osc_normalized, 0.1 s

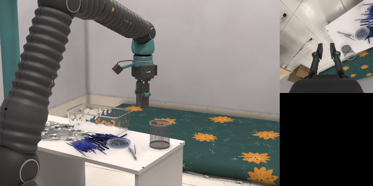R 164 532 236, 0 -1 -100, -80 60 0, 22. Camera 739 -794 604, -39 89 -23, 91 40 1

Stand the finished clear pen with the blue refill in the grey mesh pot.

[-0.037, 0.048, -0.068, 0.011, -0.002, 0.190, 0.53]
